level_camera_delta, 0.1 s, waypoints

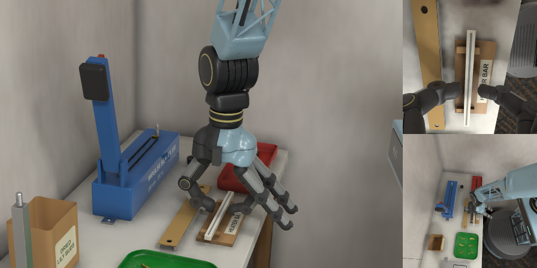R 57 580 1062, 1 100 0, 96 -1 -27, 24, tips 0 -25 159, 30 124 157, 0 22 160, -30 124 158. Base. Camera 1428, 1 37 93, 100 -3 0

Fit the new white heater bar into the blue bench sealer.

R500501500500500500492t500505500i500500500m500496500r500501499 B500500500
